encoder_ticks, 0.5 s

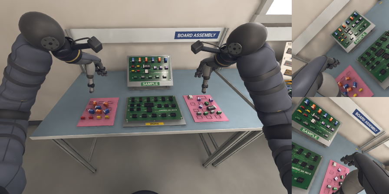R joints 71 30 -36 109 47 -115 45, 547 -176 251, 1 0 -100, 100 0 1, 96, tips 15 -12 123, 21 106 124, 4 106 125, -13 107 122, -28 104 102. L joints 71 49 -30 122 66 -115 49, 470 251 270, 1 0 -100, -100 0 -1, 96, tips 15 12 123, 21 -106 124, 4 -106 125, -13 -107 122, -28 -104 102. Torso joints 662. Base. Camera 126 9 517, 74 10 -67, 13 -99 0
2853,2393,1642,3285,2586,738,2560,96,15,-12,123,21,106,124,4,106,125,-13,107,122,-28,104,102,2852,2610,1706,3438,2795,737,2602,96,15,12,123,21,-106,124,4,-106,125,-13,-107,122,-28,-104,102,662,0,0,2048

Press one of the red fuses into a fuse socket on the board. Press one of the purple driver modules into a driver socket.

2855,2395,1647,3302,2591,726,2568,96,15,-12,123,21,106,124,4,106,125,-13,107,122,-28,104,102,2854,2615,1714,3453,2806,729,2613,96,15,12,123,21,-106,124,4,-106,125,-13,-107,122,-28,-104,102,662,45,1,2087
